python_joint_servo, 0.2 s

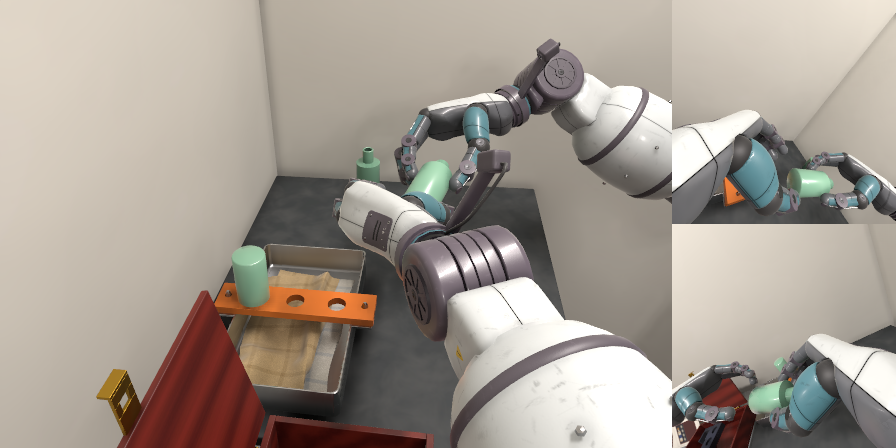R joints 24 18 9 108 66 -67 31, 681 -200 227, 10 90 -43, 99 -11 0, 39, tips 22 24 153, 31 85 155, 6 83 154. L joints 61 38 -62 104 60 -26 72, 697 -88 246, -10 -90 -43, -99 11 -1, 61, tips 21 -17 153, 30 -99 155, 5 -99 155. Torso joints 539. Base. Camera 590 493 622, 27 -78 -57, -95 -30 -3
right.servo_j([0.416, 0.319, 0.149, 1.883, 1.160, -1.167, 0.547])
right.gripper.move(0.039)
right.move_thumb(0.022, 0.024, 0.153)
right.move_index(0.031, 0.085, 0.155)
right.move_middle(0.006, 0.083, 0.154)
left.servo_j([1.065, 0.661, -1.083, 1.810, 1.041, -0.454, 1.253])
left.gripper.move(0.061)
left.move_thumb(0.021, -0.017, 0.153)
left.move_index(0.030, -0.099, 0.155)
left.move_middle(0.005, -0.099, 0.155)
torso.move(0.539)
base.move(0.000, 0.000, 0.000)

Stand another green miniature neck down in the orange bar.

right.servo_j([0.415, 0.319, 0.149, 1.885, 1.160, -1.167, 0.548])
right.gripper.move(0.024)
right.move_thumb(0.025, 0.050, 0.147)
right.move_index(0.029, 0.068, 0.150)
right.move_middle(0.006, 0.075, 0.151)
left.servo_j([1.053, 0.664, -1.076, 1.815, 1.045, -0.442, 1.262])
left.gripper.move(0.062)
left.move_thumb(0.021, -0.016, 0.153)
